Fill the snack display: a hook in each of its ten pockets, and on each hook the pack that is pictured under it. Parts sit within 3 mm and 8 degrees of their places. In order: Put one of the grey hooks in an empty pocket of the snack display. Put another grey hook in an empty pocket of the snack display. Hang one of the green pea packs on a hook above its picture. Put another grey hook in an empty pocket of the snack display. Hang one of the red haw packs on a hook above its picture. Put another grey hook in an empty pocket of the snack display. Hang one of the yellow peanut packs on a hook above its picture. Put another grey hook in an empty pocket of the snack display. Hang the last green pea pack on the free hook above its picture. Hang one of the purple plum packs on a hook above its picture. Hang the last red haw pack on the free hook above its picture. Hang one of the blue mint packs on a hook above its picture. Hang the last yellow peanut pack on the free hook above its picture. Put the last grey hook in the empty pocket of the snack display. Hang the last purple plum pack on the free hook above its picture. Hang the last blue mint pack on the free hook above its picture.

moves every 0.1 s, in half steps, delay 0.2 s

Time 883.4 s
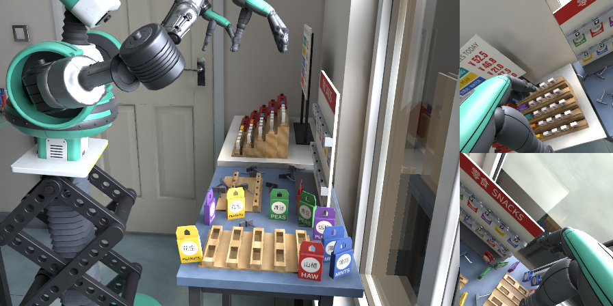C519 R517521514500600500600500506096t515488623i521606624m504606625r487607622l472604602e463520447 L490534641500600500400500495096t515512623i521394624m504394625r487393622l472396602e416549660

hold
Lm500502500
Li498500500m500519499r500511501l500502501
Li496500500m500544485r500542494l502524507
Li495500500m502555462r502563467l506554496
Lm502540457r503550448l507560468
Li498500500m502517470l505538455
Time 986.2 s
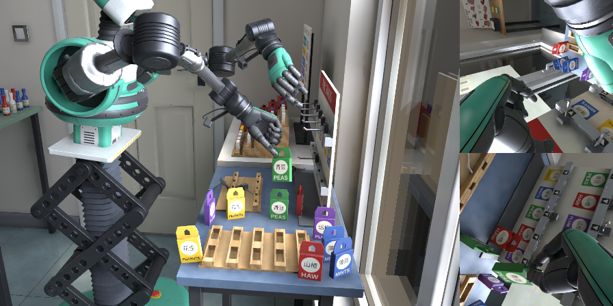C519 R528591528553559439554533578000t515541624i516554625m506545564r490543557l478541552e463512470 L543551525572569493536471589043t515493624i515414625m506456574r490460566l478461559e493541619

R435456570455476493500e515446593 L429456528546530520500
R439460571459478492500 L425472531546530520500
R448464566463482493500e514478581 L429498536546528520500e489454480
R457468560470484495500e517498562 L433524539546528520500e493456498
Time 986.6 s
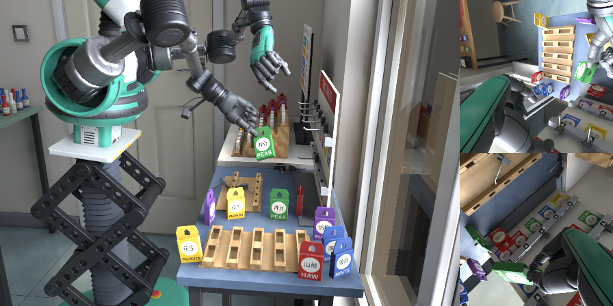C519 R514580543568533435542556572000t515541625i516554625m506545564r490543557l478541552e465502487 L526543531561579503561451562043t515493624i515414625m506456574r490460566l478461559e492529612

R466472554476488496500e513500554 L446550540546530518500e493462504
R472476546481490497500 L455568536544530518500e493466498
R479482538485492498500e504494532 L463580536542528519500e492472494
R484486529489494499500e498492533 L469582534539524517500e495486489
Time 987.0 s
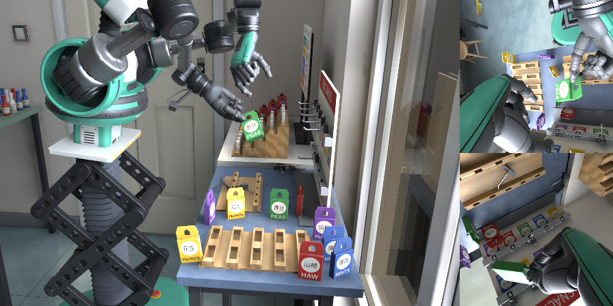C519 R508575552574522436538565566000t515541625i516554625m506545564r490543557l478541552e468501499 L516552538555583514575444535043t515493624i515414625m506456574r490460566l478461559e490522613

R490492517493498498500 L476574529532520515500e501506485
L482556519523516511500
L488536511514510507500
L495516505
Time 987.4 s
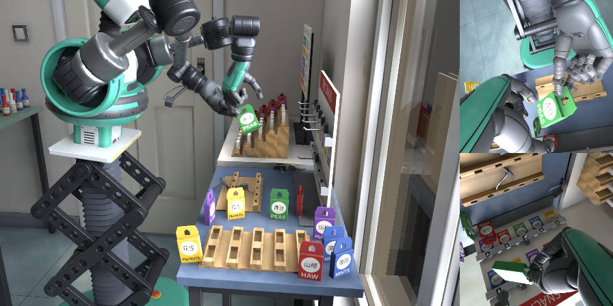C519 R505573556576517437537568563000t515541625i516554625m506545564r490543557l478541552e467499504 L511566544550583524584447511043t515493624i515414625m506456574r490460566l478461559e490521611

hold
hold
L500500500500500502500
L500508498500504508500
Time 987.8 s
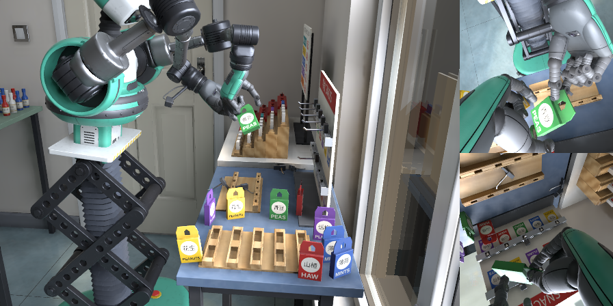C519 R506573556575517437537568563000t515541625i516554625m506545564r490543557l478541552e467499504 L510568545549583526585447508043t515493624i515414625m506456574r490460566l478461559e490522610

L501516494498508515500
L504522493498510519500
L505524495498510519500e501506485
L508530500499506513500e499500496
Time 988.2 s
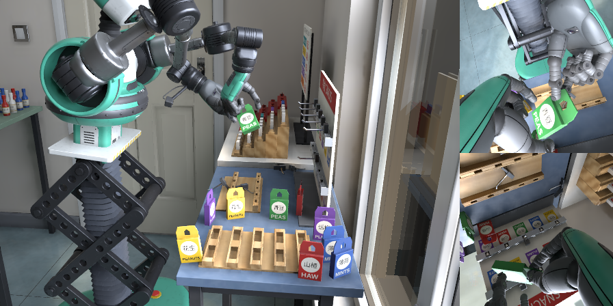C519 R506573556575517437537568563000t515541625i516554625m506545564r490543557l478541552e467499504 L510571544543587523589455504043t515493624i515414625m506456574r490460566l478461559e490525609

L514534505e500502502
L512524505
L505510505
L500500502500502500500
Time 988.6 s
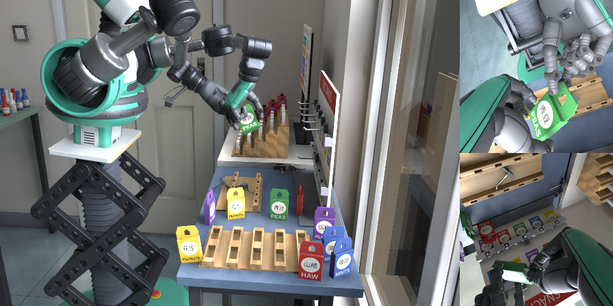C519 R506573556575517437537568563000t515541625i516554625m506545564r490543557l478541552e467499504 L512577544538590522592460502043t515493624i515414625m506456574r490460566l478461559e491526608

hold
hold
Lt500493500i500506500
Lt500488500i500512500
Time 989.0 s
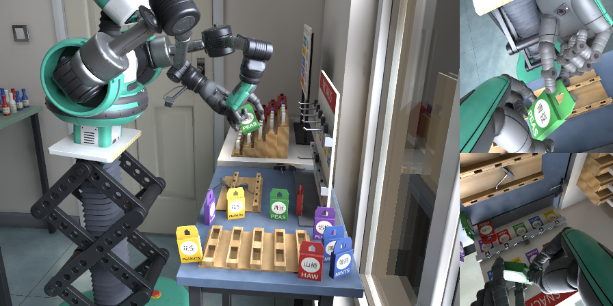C519 R506573556575517437537568563000t515541625i516554625m506545564r490543557l478541552e467500504 L512578545539590521592460501043t515493624i515414625m506456574r490460566l478461559e491526608

Lt500497500i500503500
Lt500493500i500506500m500500499r500499499l501500499
Lt501488499i501511499m500500497r500500497l501500497
Lt501485498i501514498
Lt501485498i501515498m500500497r500500497l501500497
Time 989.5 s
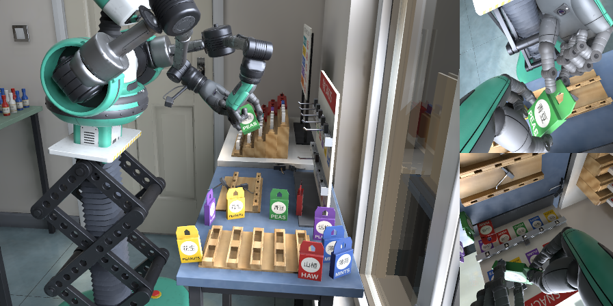C519 R506573556575517437537568563000t515541625i516554625m506545564r490543557l478541552e467499504 L512577545539590521592460501031t515485624i515422626m506456573r490460565l479461558e491526608

Lt501485498m500500497r500500497l501499498
Lm500500497l501499498
Lm500500497r500500497l500500498
hold
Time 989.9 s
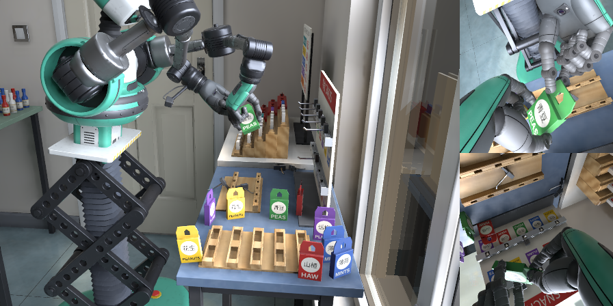C519 R506573556575517437537568563000t515541625i516554625m506545564r490543557l478541552e467499504 L512577545539590521592460501030t515484624i515423625m507456569r490460561l479460555e491526608

Rt501506498i501494498 Lm500500497r500499497l500500498
Rt500502499i500498499
Rt500499500i500501500 Lm500500497r500499498l500499498
Rt500499500i500501500
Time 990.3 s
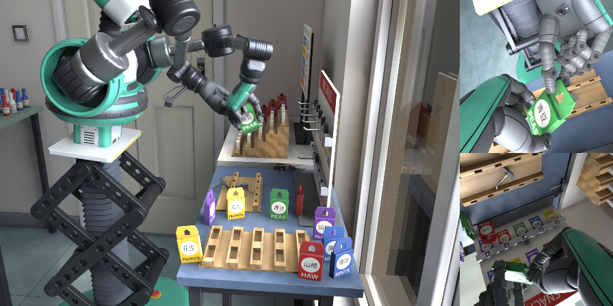C519 R506573556575517437537568563000t515540625i516554626m506545564r490543557l478541552e467499504 L512577545539590521592460501030t515484624i515423625m507456565r490459558l479460552e491526608

Rt500498500i500502500
Rt500498500i500502500 Lm500499499r500499499l500499499
Rt500494500i499506500m500500502r500499501l500499501
Rt500494500i499506500m500498504r500498504l501498503
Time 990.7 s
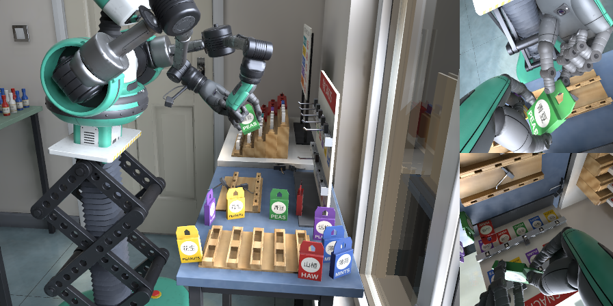C519 R506573556575517437537568563000t515538625i516556625m506545564r490543557l478541552e467499504 L512577545539590521592460501030t515484624i515423626m507456563r490459556l478459551e491526608

Ri499504500m500499503r500499504l500499502 Lr499498499
Rm500498505r500499503l500500502
Rr500500502l500500502
Rm500499504r500500502
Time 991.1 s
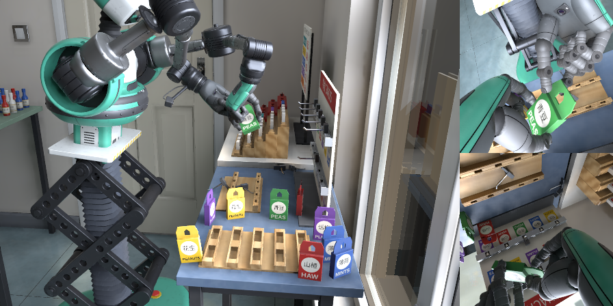C519 R506573556575517437537568563005t515532625i515561625m507543568r490541561l478540555e467499504 L512577545539590521592460501030t515484624i515423626m507455563r490457556l478458551e491526608

Rr500500502l500500502 L500498500
Rm500500502r500500502l500500502 L512486505
R499498502m500501502r500500502 L526470514
R486494512500498502500 L544448526
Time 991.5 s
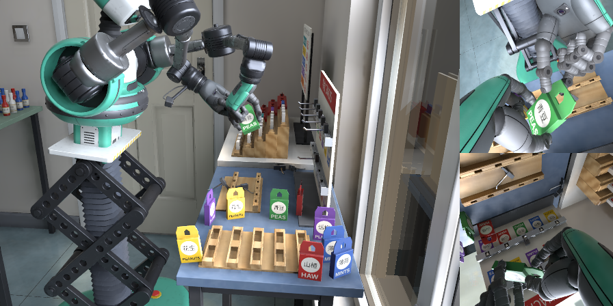C519 R506573556575517437537568563005t515532625i515561626m507542573r490541564l478540558e467500504 L514576545539590521592460501030t515484624i515423626m507455563r490457556l478458550e491526608

R475490514503498505500r500500502l501500501 L558432535e493468504
R490482478511496518500r500499501 L565416546500498500500e485448499
R516476430520494532500 L563408555e484446502
R535474399527494543500l500499501 L549406558e483446508
